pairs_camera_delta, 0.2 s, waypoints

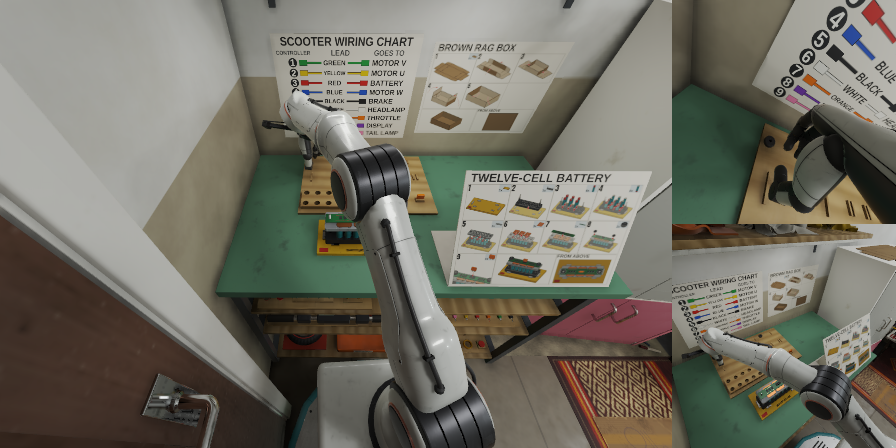R -83 -229 985, 1 66 75, 23 -74 64, 17, tips 24 40 155, 24 94 157, 9 62 105, -14 57 94, -31 56 85. Base. Camera 635, 0 -66 -75

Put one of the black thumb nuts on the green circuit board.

position x=-18 y=-20 z=+37 rotation rx=+0.7 ry=-6.3 rz=-5.9 grip=+1 thumb thumb_x=+0 thumb_y=+0 thumb_z=+0 index index_x=+0 index_y=+0 index_z=+0 middle middle_x=+0 middle_y=+0 middle_z=-1 ring ring_x=+0 ring_y=+0 ring_z=+0 little little_x=+1 little_y=+0 little_z=-1 | base forward=+0 left=+0 turn_left=+0.0
